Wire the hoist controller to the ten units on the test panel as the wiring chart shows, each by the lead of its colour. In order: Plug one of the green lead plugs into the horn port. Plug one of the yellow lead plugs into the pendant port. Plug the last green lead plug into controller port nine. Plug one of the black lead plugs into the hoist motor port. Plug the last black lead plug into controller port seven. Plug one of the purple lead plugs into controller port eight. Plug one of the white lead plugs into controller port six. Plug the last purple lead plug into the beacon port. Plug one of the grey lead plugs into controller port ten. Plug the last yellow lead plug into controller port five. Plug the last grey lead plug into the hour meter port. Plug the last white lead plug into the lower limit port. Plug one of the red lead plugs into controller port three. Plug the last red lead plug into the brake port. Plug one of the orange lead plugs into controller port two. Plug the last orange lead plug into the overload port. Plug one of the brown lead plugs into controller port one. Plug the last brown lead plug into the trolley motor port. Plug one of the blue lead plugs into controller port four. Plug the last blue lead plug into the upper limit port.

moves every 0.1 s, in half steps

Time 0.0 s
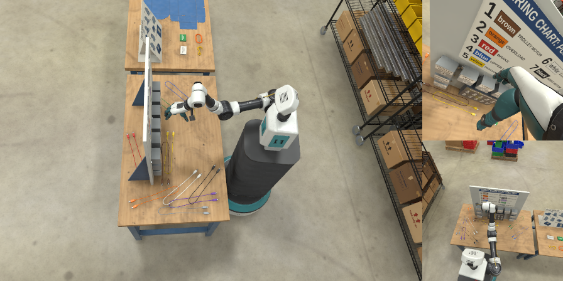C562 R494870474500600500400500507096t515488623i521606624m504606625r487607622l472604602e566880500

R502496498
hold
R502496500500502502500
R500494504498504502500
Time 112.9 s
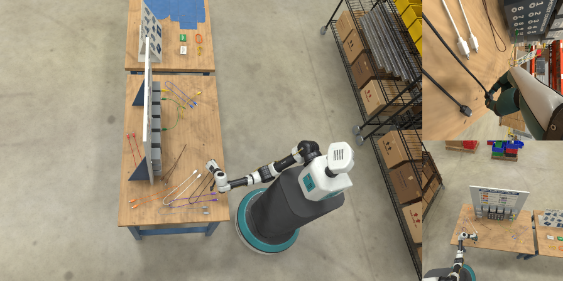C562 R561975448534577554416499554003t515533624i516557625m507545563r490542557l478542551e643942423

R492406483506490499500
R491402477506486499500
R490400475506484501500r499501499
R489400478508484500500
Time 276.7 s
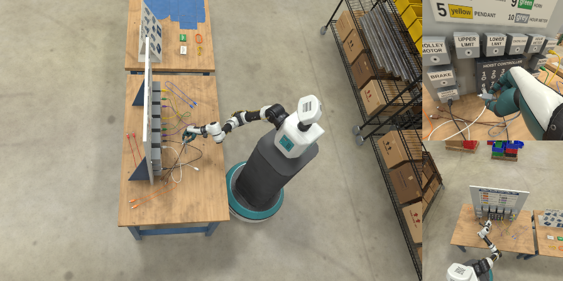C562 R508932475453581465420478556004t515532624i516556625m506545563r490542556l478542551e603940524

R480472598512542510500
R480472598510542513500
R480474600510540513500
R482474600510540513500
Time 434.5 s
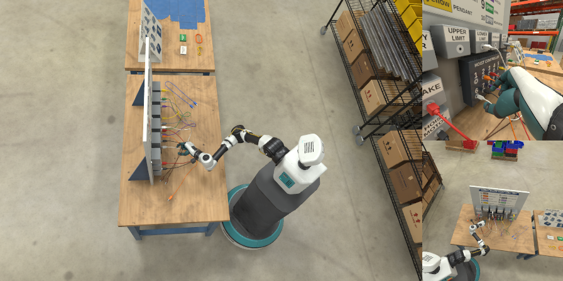C562 R500946457429570506470462587016t515525625i515569625m506543574r490540566l478540559e600929487

R505520389481468490500
R503526389481466490500
R499532391481466492500
R496540396481466492500
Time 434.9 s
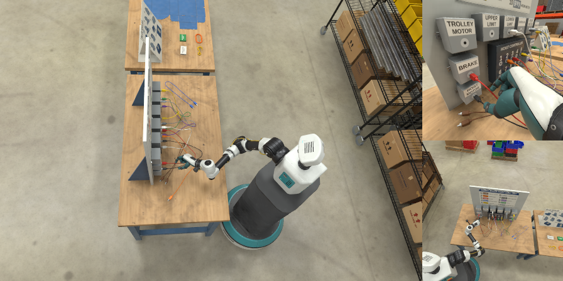C562 R500953434435574481448476582016t515525625i515569625m506543574r490540566l478540559e604942473

R492548398481468490500
R490556402480470488500
R489560407481470490500
R489562411483470490500
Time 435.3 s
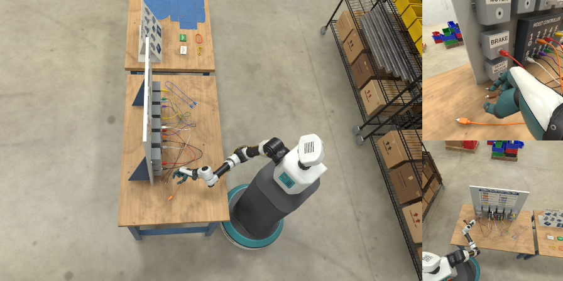C562 R498964413447574458430490571016t515525625i515569625m506543574r490540566l478540559e607948459

R491562421485474492500
R494562430485478492500
R497560456491486495500
R500558480496494498500
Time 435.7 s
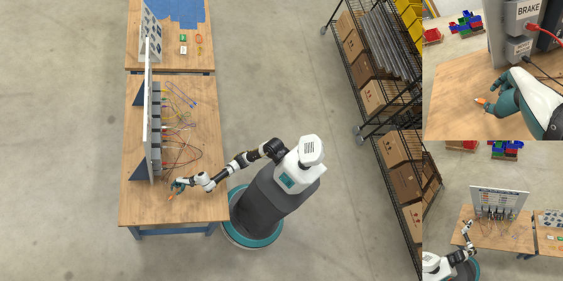C562 R496977399457572446421499561016t515525625i515569625m506543574r490540566l478540559e607951449

R502542498
R502516502
hold
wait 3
R502496502
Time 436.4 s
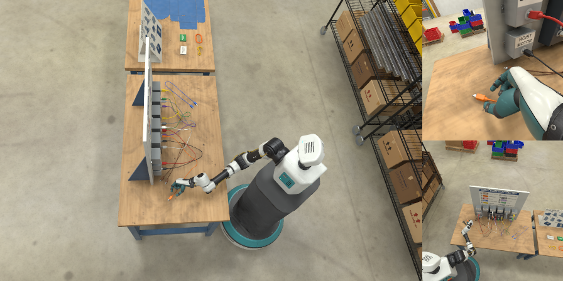C562 R496981399457572445421499561016t515525625i515569625m506543574r490540566l478540559e608952448

hold
hold
hold
R497504494
R493510489500502498500
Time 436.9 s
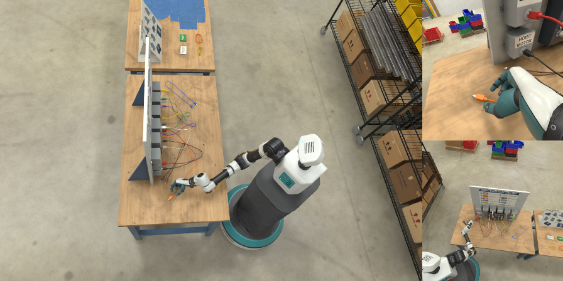C562 R496981400457572445421499561016t515525625i515569625m506543574r490540566l478540559e608951448

R488514483
R488514483
R488516485
R490512487
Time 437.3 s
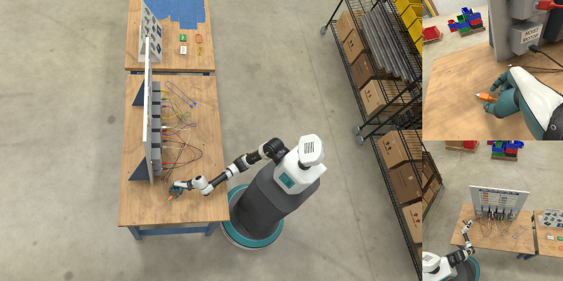C562 R493986396457572445421500562016t515525625i515569625m506543574r490540566l478540559e606951442

R493510489
R493508491
hold
hold
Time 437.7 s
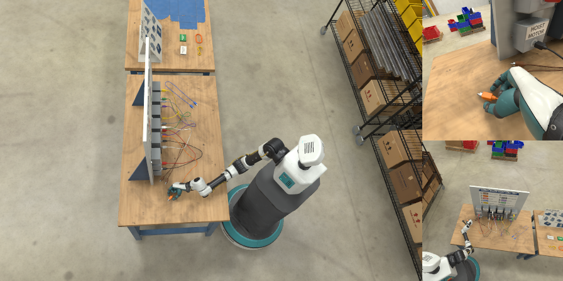C562 R491988395457572445421500562016t515525625i515569625m506543574r490540566l478540559e604951440

hold
Rt500506500i500495500
hold
Rt499506500i500495500
Rt499506500i500495500
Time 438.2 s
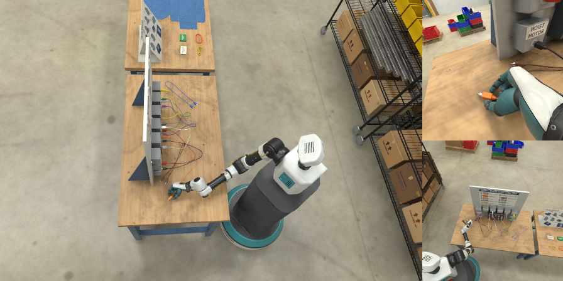C562 R492988395457572445421500562008t516531625i515564626m506543574r490540566l478540559e605951440

Rt499505500i500495500
Rt500506500i501494500
Rt500503499i500498499
R502496498t500508497i501493497m500500499r500500499l501500499
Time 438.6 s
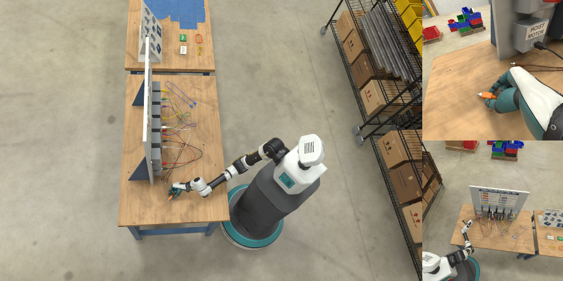C562 R492988395457572445421500562003t515534625i516561626m506543574r490540566l478540559e605951440

Rt501513496i502488496m500500497r500500497l501500497
Rt500509497i501492498
R502496500t501507498i501494499m500500497r500500497l500500497
Ri501494498m500500497r500500497l500500498
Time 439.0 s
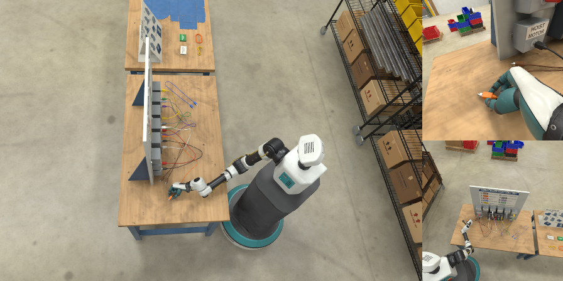C562 R492988394457572445421500562002t515535625i516561626m506544571r490540563l479540556e605951440

Rt501506498m500500497l500500498
Rm500500497r500501497l500501498
hold
Rm500500497l500501498
Rr500501499
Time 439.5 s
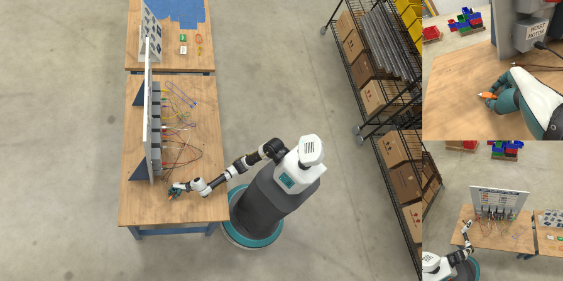C562 R492988394457572445421500562003t515535624i516560625m506544566r490541559l478541553e605951440

hold
hold
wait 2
R502468500
R502438498502504500500
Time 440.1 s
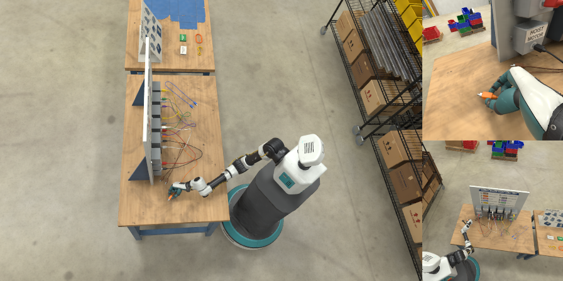C562 R491986394457572445421500562003t515535624i516560625m506544565r490542558l478541552e604951440

R505414493508512501500t501508498i500493498
R512404486514524502500
R520396482521536504500t501509497i501492497m500501499r499501499
R528392481525544505500t502510497i502490497m500501498r499501498l500501499
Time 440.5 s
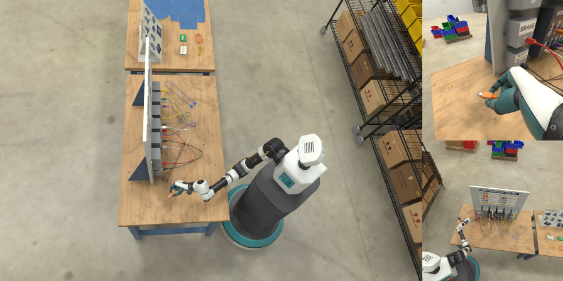C562 R493967393449576460432493573003t515535624i515560625m506544565r490542558l478541552e604951432

R534388482527546505500t502511496i502489496
R541386485527546503500t502513496i502487496
R543388487525546503500t501514495i502486495
R547390486523544503500m500500499
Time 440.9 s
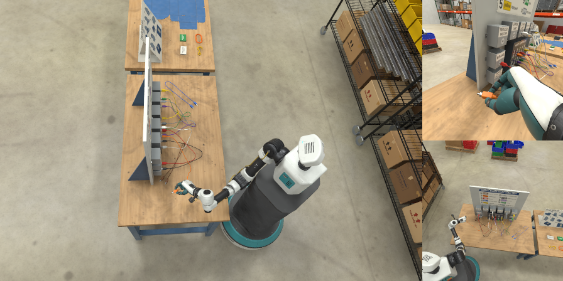C562 R501942391438578496463475589002t516535624i516560625m506545563r490543557l478542551e602946411

R549394488523542503500r500501499
R549398488521540504500
R547408488519536504500
R543416489517532504500
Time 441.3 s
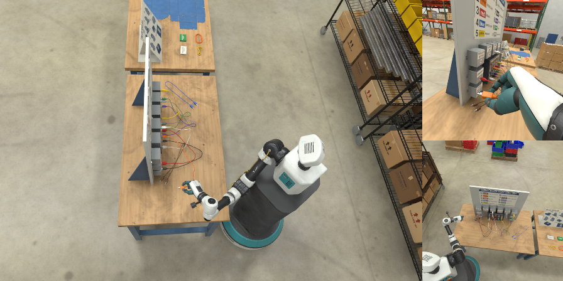C562 R510925390439576521486464592002t516536624i516560625m506545563r490543556l478542551e599937397

R537428492514528502500
R532442494512522503500
R520466496
R508486497502504500500t501511496i501488496l500500499
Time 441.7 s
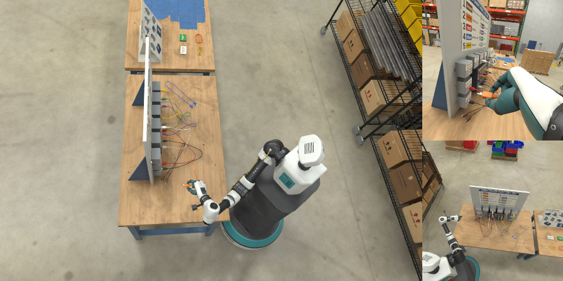C562 R516913389442573536500456590002t516536624i516560625m506545563r490543556l478542551e597931391

Rt501507498i501492498
Rt501506499i501494499m500500501l501500500
Rm500500502r500499501l501499501
R504496500l501499502
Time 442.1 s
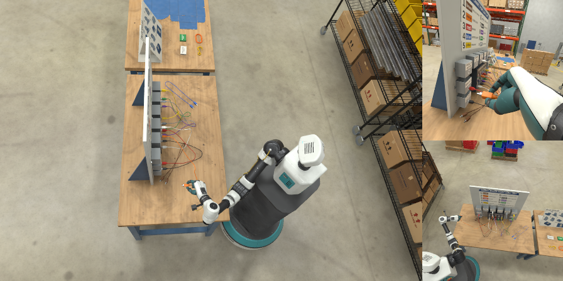C562 R516913389442573536501456590003t516535625i516561626m506545563r490543556l478542551e597931390

Ri501493498r500499502
B498497500
B495492500
B493488500
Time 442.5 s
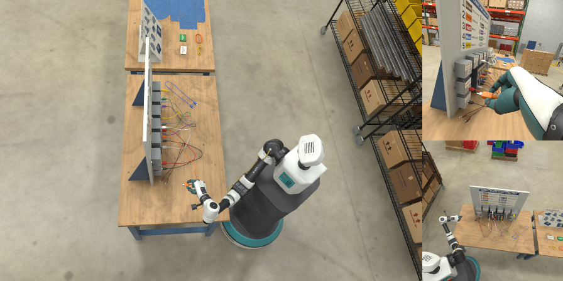C562 R515913391442573536501456590003t516535625i516561626m506545564r490542558l478541553e596931392

B490484499
B488479499
B485475499
B483471499
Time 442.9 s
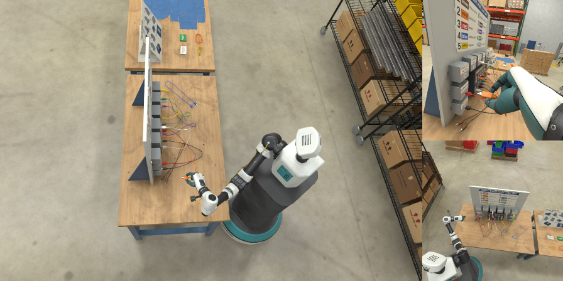C562 R514913401442573536501456590003t516535625i516561626m506545564r490542558l478541553e595931402

B481469498
B480466498
B478463499
B476459499
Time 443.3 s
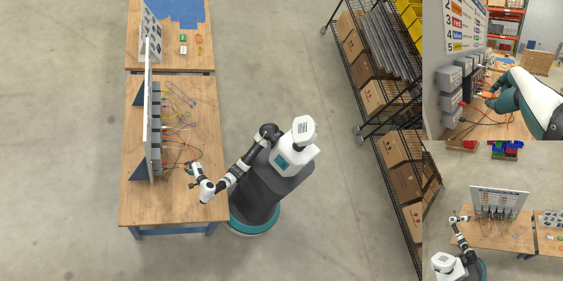C562 R511913420442573537501456590003t516535625i516561626m506545564r490542558l478541553e592931419

B475458498
B474457498
B473456498
B473456498
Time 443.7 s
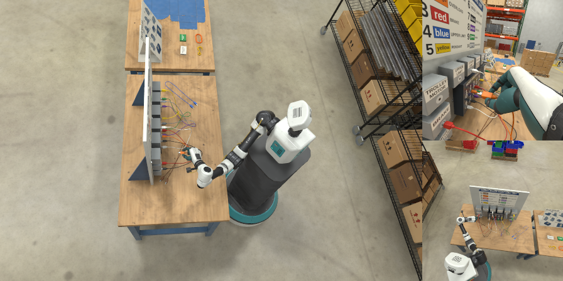C562 R507913443443573537502456590003t516535625i516561626m506545564r490542558l478541553e589931441

B474456498
B474455498
B474456498
B474457499
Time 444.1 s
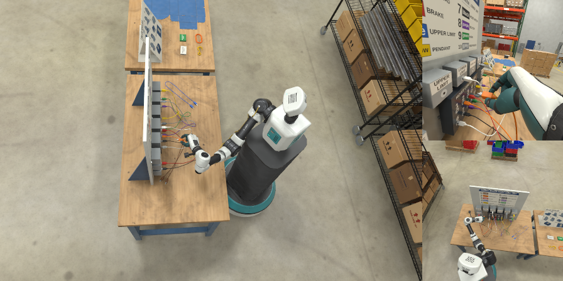C562 R504913466443573537502456590003t516535625i516561626m506545564r490542558l478541553e585931463

B475459499
B477461498
B479464498
B480467499
